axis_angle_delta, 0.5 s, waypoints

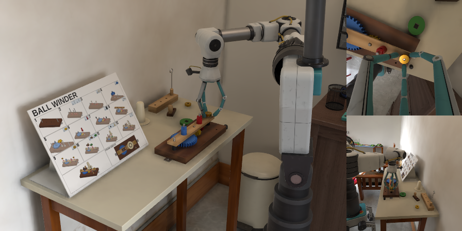R 353 -360 77, 0 0 -100, -45 -89 0, 37, tips 0 -25 200, 21 12 199, -21 12 199. Base. Camera 63 1324 869, 23 -88 -43, -97 -25 1

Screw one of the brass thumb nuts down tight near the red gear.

position: 0.0 0.0 -0.1; rotation: 0.00 0.00 1.00 72.7; gripper: 3.7; thumb: 0.0 0.0 0.0; index: -0.1 0.0 0.0; middle: 0.0 0.0 0.0
base: 0.0 0.0 0.0
